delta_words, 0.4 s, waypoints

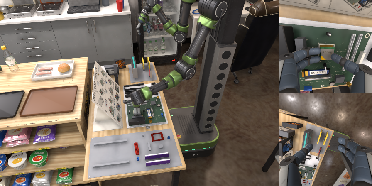R 6 773 1654, 0 100 0, 86 0 50, 65, tips 0 -42 145, 12 40 146, -12 40 146. L -64 1032 1010, -5 99 14, -11 -14 98, 24, tips 0 21 129, 12 -20 131, -12 -19 131. Base. Camera 1068, -3 65 76, 100 4 0

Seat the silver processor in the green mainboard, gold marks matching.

R left 1 open 1t500500500i500500500m500500500 L left 1 up 1 near 1 tipaway 0 close 15t500496498i500501499m500500499 B500500500
